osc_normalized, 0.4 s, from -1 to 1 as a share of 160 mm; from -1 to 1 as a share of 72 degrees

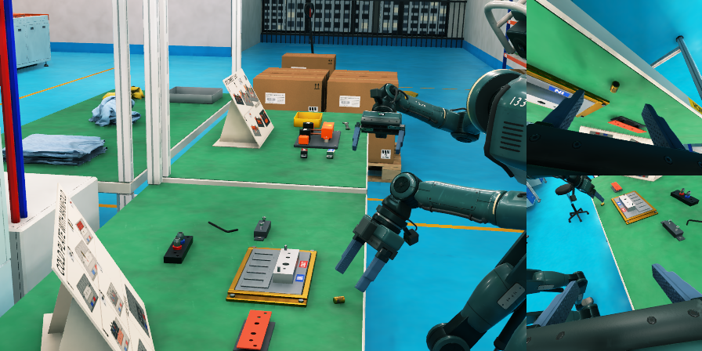R 365 -287 192, 29 77 -57, 94 -35 0, 110. L 536 305 58, 55 14 -82, -25 97 1, 88. Base. Camera 805 1636 626, -6 -96 -26, -100 6 2

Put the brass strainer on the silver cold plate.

[0.000, 0.000, 0.000, 0.000, 0.000, 0.000, -1.00, 0.007, 0.004, -0.020, -0.008, -0.004, -0.002, 0.12, 0.000, 0.000, 0.000]
